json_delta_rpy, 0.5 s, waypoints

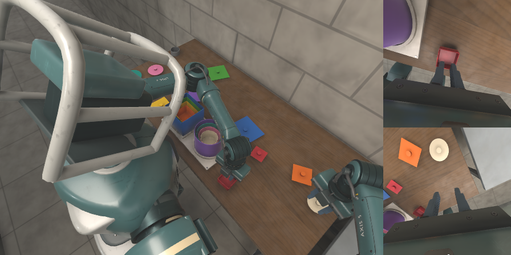R 468 -291 176, -1 0 -100, -16 -99 1, 36. L 329 -62 71, 0 0 -100, 26 -97 0, 15. Base. Camera 81 -254 811, 26 50 -83, 87 -49 -2

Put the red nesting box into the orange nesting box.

{"right": {"position": {"x": 0.0, "y": 0.2, "z": -0.1}}, "left": {"position": {"x": 0.2, "y": 0.3, "z": -21.2}}, "base": {"forward": 0.1, "left": 0.1, "turn_left": 0.0}}
